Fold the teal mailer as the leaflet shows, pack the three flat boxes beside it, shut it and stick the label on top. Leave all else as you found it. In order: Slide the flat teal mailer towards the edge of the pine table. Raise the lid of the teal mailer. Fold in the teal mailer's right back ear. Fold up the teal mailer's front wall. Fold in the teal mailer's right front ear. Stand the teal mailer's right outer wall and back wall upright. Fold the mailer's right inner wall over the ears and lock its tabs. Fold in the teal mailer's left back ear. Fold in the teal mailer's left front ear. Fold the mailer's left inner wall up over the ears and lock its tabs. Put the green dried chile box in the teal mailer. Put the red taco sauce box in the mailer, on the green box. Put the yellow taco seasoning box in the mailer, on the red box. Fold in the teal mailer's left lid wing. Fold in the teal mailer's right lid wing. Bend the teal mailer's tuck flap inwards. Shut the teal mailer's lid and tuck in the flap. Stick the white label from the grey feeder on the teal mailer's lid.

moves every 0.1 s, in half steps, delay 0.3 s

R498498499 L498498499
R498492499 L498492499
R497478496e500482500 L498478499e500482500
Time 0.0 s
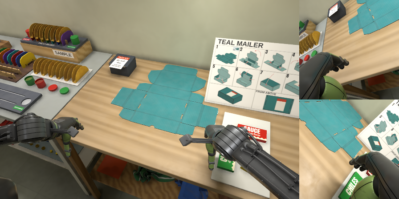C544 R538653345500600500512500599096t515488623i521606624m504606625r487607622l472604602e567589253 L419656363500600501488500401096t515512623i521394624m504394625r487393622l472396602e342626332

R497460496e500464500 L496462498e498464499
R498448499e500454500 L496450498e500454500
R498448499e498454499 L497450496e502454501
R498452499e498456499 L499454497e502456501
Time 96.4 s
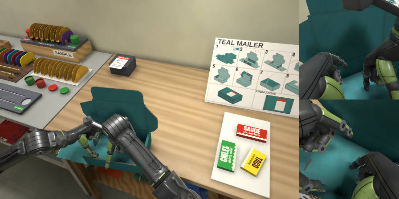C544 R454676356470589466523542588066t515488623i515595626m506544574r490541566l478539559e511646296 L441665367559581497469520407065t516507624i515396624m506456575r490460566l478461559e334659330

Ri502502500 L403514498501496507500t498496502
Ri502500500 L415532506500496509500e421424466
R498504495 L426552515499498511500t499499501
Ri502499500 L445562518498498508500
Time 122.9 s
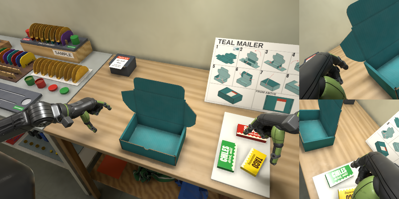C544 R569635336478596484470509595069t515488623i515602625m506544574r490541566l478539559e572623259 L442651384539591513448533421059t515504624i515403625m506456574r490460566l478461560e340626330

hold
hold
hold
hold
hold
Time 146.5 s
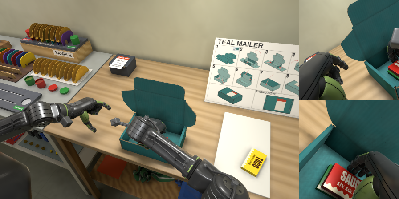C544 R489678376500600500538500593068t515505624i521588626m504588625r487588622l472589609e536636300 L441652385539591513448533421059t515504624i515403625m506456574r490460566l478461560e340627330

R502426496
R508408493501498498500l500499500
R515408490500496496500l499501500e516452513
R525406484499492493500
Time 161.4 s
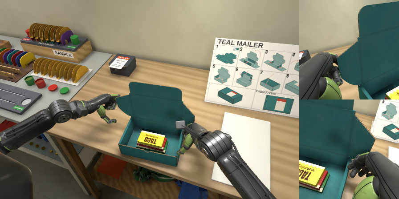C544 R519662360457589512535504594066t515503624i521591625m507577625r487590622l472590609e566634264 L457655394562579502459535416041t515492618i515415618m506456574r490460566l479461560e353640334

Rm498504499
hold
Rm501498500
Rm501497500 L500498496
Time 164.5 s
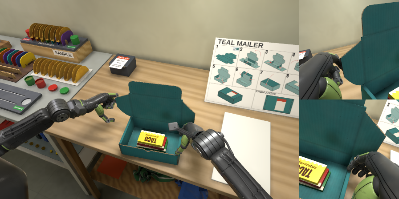C544 R517665362461591512533501595067t515505625i521587625m504587625r487588622l473588610e565635266 L455654396562579503460535415041t515492618i515415618m506456574r490460566l479461560e352639334

R499524497494500499500t501512500i500494500m500497500l500498499
Rl499502498
Rt500511500l499503498
R499522497t499508500i499496500 L499504488506496501500
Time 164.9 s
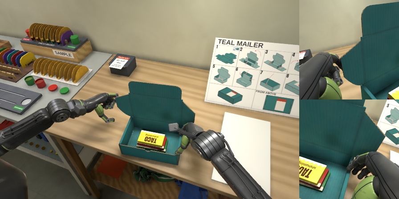C544 R517665362461591513533500595066t516504625i522586625m504586625r487582622l474581611e565635266 L455654395562579503460535415041t515492618i515415618m506456574r490460566l479461560e352639334

Rt499507500m500501500 L499510468519488499500
Rt499506500i499498500 L501512453528482499500
Rt499505500m500502500 L504508450530480500500
Rt499504500i499499500 L509504457530478503500
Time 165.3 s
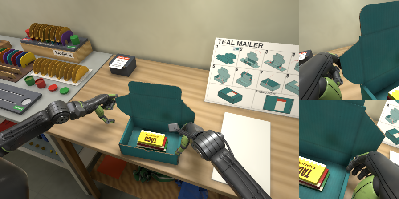C544 R517665362461591514533500595065t516504625i522585625m504585625r487581622l473583609e565635266 L455655394561579507462538416041t515492618i515415618m506456574r490460566l479461560e352640333

Rt499503500 L517500464529476504500i501502501
Rt500502500i498500500 L518496475522480505500
L511496488i502503501
Rm500501500 L504498497504498502500i502503500
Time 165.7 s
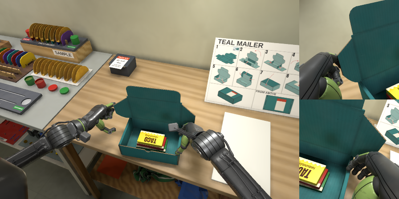C544 R517665362461591513532500595066t515504624i523585625m504586625r487581622l473584609e565635266 L456657385558575534474555421042t515492618i514413618m506456574r490460566l479461560e354654320

Rt500501500
L503500499
Li501503499
L510498494505496503500
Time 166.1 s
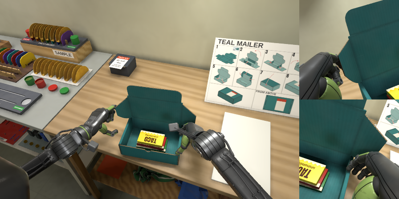C544 R517665362461591513532500595067t515504624i522585625m504587625r487581622l473584609e565635266 L457656384553573543479561423041t516491618i515414619m506456574r490460566l479461560e360662314

L523494487516486504500
L532492483524478506500e570550467
L536492483525474509500i501501500e579548463
L537492486525474509500e585542460
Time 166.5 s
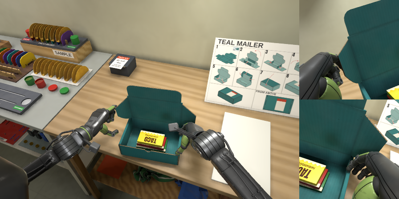C544 R517665362461591513532500595067t515504624i522585625m504587625r487581622l473584609e565635266 L458656383551572547480563425040t515491618i515415618m506456574r490460566l479461560e361663314

L538494489525474509500e585536460
L542500493520480506500i501500500
L548506499510492503500
L553510508i501499500e546502511
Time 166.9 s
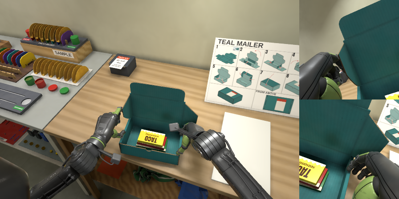C544 R518665362461591513533500595067t514504624i522585625m504587625r487581622l473584609e565635266 L464655381536564568490575434040t515491618i515416618m506456574r490460566l479461560e377673306

L551510519e534492534
L542508527e522484548
L531508531i501499501e511480551
L522508530e508482543
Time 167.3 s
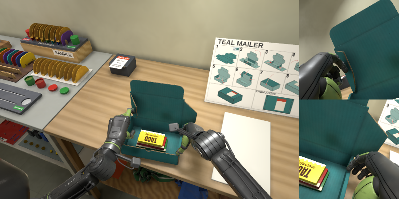C544 R517665362461591513532500595067t515504624i522586625m504587625r487581622l473584609e565635266 L474656382530560574493579439040t515492618i515416618m506456574r490460566l479461560e391676303

L517506532i500499501e512488529
L508502515
L491496488i500498500
L473490465
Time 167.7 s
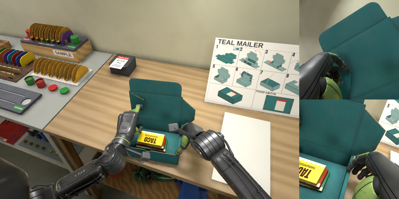C544 R517665362461591513532500595067t516504624i522586625m504587625r487581622l473584609e565635266 L480657388530560574493579439041t515492618i516415619m506456574r490460566l479461560e394673313

L459486453i499498500e470514463
L450482455
L443478462i499499500
L452480476
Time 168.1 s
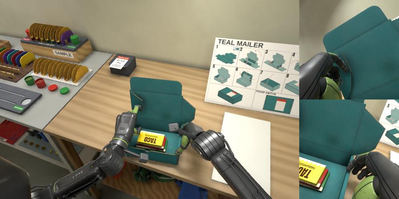C544 R517665362461591513532500595067t516504624i523586625m504587625r487581622l473584609e565635266 L478656384531560574493579439041t516491618i516414619m506456574r490460566l479461560e393673312

L475490491i500501499
hold
Li500501500
hold
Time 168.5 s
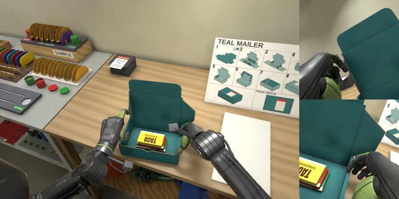C544 R517665362461591513532500595067t516504624i523586625m504587625r487581622l473584609e565635266 L467652377531560574493579439041t515491618i515413619m506456574r490460566l479461560e384675306

L500500500
hold
hold
L499502502
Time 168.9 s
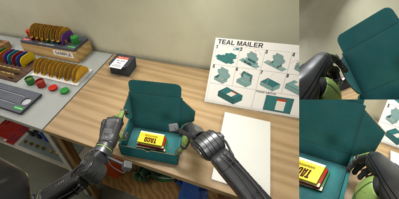C544 R517665362461591513532500595067t516504624i523586625m504587625r487581622l473584609e565635266 L467652377531560574493579439041t515491618i515415618m506456574r490460566l479461560e383675306

hold
hold
hold
R501504494493500501500t499505501i498498501m500499500 L484498496489508499500
R505488491t499510501i498496501m500498500 L472498494477518497500
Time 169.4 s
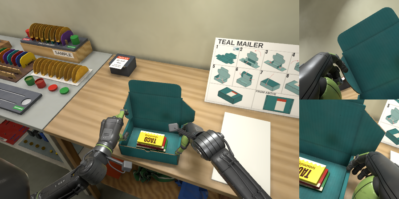C544 R517665362461591513532500595067t516504624i523586625m504587625r487581622l473584609e565635266 L467653377531560574493579439041t515491618i515415618m506456574r490460566l479461560e383675306

R511474492497496501500t500513500i498491500m500496500r500499500l500498500 L467496494472520496500
R520462493504492500500 L470498493472518496500
R537462490517488502500t500509499i500493500m500494500r500495500l500495500 L477502492472514496500
R549470490526486503500t499502500 L486506497473510499500e473476529
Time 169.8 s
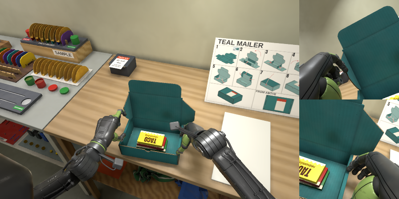C544 R518664361460591511532503595059t515511625i521583626m504586625r487581622l473584609e566634266 L464653376537567564488572431041t515491618i515415618m506456574r490460566l479461560e378673307

R535484494518490501500t499502500i500495500m500495500r500495500l500496500 L494504499484506500500e488484523
R513494498506496501500m500495500r500496500l500496500
Rm500495500
Rt500499500m500499500
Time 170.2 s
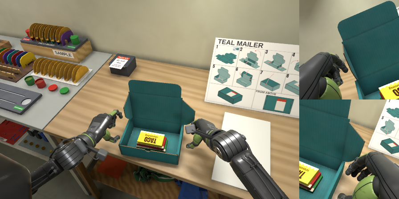C544 R526657360458589519523490597042t515520624i521575626m504579625r487577622l473578609e570631258 L460654375543577546482558420041t515491618i515415618m506456574r490460566l479461560e369668313

R498496499t500501500m500499500
R515490497509494500500t500503500i500498500 L496500498491502500500
R537482495520488502500t501507499i500496500m500498500 L491506500479506500500
R551480494527484501500t500499500i501500500m500498500 L488508501475508500500
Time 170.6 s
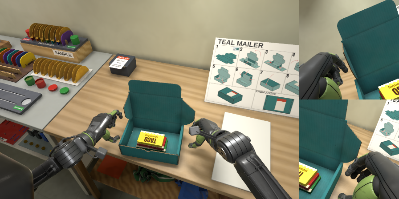C544 R527657360458589519522490597039t515520624i521573625m504575625r487573622l473575609e570631257 L460655375544578545482557420041t515491618i515415618m506456574r490460566l479461560e368667314

R553478494529484502500t500498500 L490508501475506500500
R540482506521488502500i500502500 L495508504471504503500
R523494521512492504500 L503508506466504504500
R510502533505496503500 L510510507465504506500
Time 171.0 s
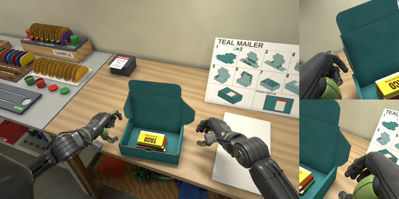C544 R535653359455585528513475596034t515523624i521571625m504573625r487573622l473575609e572629250 L458656375545583532479545413041t515491618i515415618m506456574r490460566l479461560e366664317

R507504533503496504500 L510510507465502506500
R507502529503496504500 L508510507465502506500
R505500528505496503500 L509510505465502506500
R493500530 L508516502474502506500
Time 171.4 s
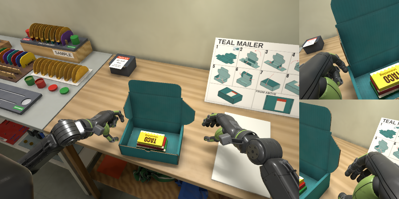C544 R540652365451581532509468594036t515522624i521572625m504573625r487573622l473575609e572630251 L460659376543590509475521405041t515491618i515415618m506456574r490460566l479461560e369661324

R473500533 L506528501486500504500
R460498524500500500500 L503532499
R456496510 L499528497498500499500
R468498501 L497522496
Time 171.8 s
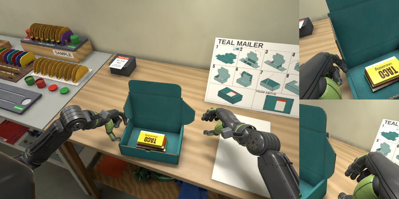C544 R540653372448579533507466594036t515522624i521572625m504573625r487573622l473575609e569633257 L462663376539591488474499404041t515491618i515415618m506456574r490460566l479461560e376659330

L497522496t499501500
Li499499501
R499500502 Lt498501500
hold
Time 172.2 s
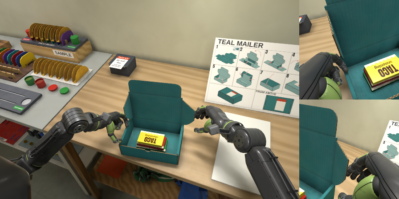C544 R532653374448579533507466594036t515522624i521572625m504573625r487573622l473575609e567634261 L462666376540591488474499404040t517491617i516415618m506456574r490460566l479461560e376660329

Lt497501500i498498501
R494500494507506495500 L497520496498500504500
R485500485516514488500
R476502478522518485500 Lt496500500i498497501
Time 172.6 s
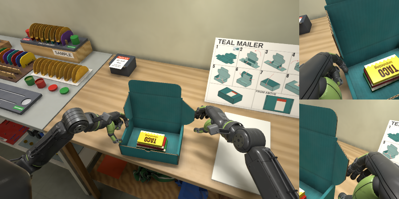C544 R532653374448579533507466594036t515522624i521572625m504573625r487573622l473575609e567634262 L462666376540591489474499404041t517492617i516416617m506456574r490460566l479461560e376660329

R469500477525518484500 Li498497502
R468500478525520484500e473560465 Li498496502
R470500479525520484500
R483498486518516487500
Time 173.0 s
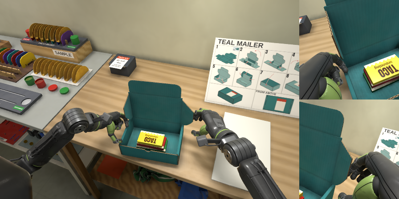C544 R529653371459578547513454588036t515522624i521572625m504573625r487573622l473575609e568636256 L462666376540591489474500404041t516492617i515416617m506456574r490460566l479461560e376660329

R494498494508508493500 L497522496496500503500t496500501
hold
Ri501500500 Li499496501
L496522498i499496501
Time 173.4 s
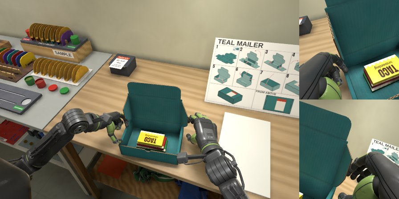C544 R526653368474573563519440578036t515522624i521573625m504573625r487573622l473575609e561649250 L462666376540591490474501403041t516492617i515416618m506456574r490460566l479461560e376660329

hold
R498500504 Li499495501
R497502505
hold
Lt496502500
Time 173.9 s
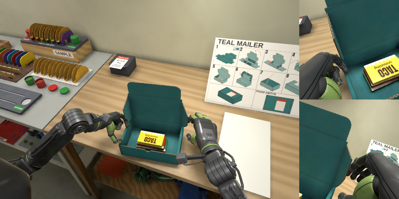C544 R526653368474573563518439577036t515522624i521573625m504573625r487573622l473575609e560650249 L462665376540591489474500403040t515491617i515415618m506456574r490460566l479461560e376660329

R499500502
hold
R493498501502502496500i499500500 Lt495502501
R479494500509512491500
R468490501516520483500
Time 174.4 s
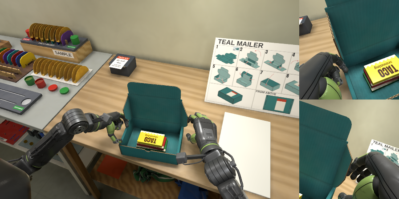C544 R526653368474573563518439577036t515522624i521572625m504573625r487573622l473575609e560650250 L462666376540591490474500403040t516491617i515415618m506456574r490460566l479461560e376660329

R462488502519526481500
R461490504519526481500i501501500 Lt495503500i499494500
R461492504519526481500
R461494509516524483500e402550513
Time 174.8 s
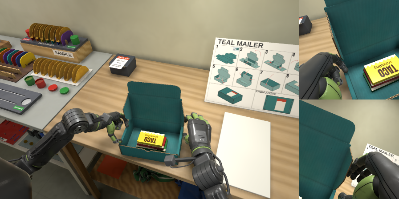C544 R522652368487570571520432571036t515522624i520572625m504573625r487573622l473575609e553658250 L462665376540591489474500403040t515491618i515415618m506456574r490460566l479461560e376660329

R458500518510514490500e425532521
R459508530e448516529 Li500494501
R466512538e461508534
R473512542500500500500e469502536
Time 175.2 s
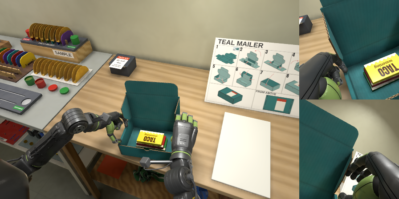C544 R515651370509561579523422558036t515522624i521572625m504573625r487573622l473575609e532672252 L462666376540591489474500403041t514491617i514415618m506456574r490460566l479461560e376660329

R484510542e484496534
R493508539e501488532 Lt495504500
R498506538e512486532 Li499495502
R499504527e508490523
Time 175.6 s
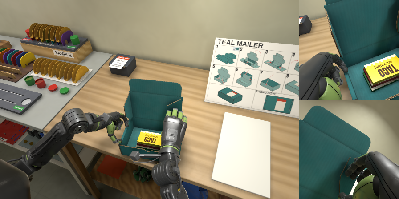C544 R508653378510560579523421557036t515522624i521572625m504573625r487573622l473575609e522674259 L462666376540591489474500403040t515491617i515414618m506456574r490460566l479461560e376660329

R501500498i501502501 Lt495504501
R504492468
R511486447
R518480437 Li498494500
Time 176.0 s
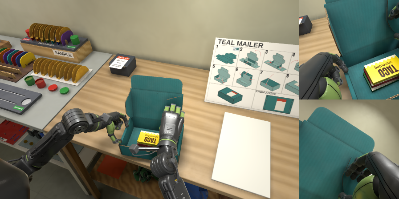C544 R507654384510560579523421557036t515522624i521572625m504573625r487573622l473575609e523672265 L462666376540591489474500403041t515492617i515415619m506456574r490460566l479461560e376660329

R529476438
R535468448496498503500 Li498493500
R531450464486492509500i499500499e577462501
R518432483476488514500i499499499e587442538 Lt496504500
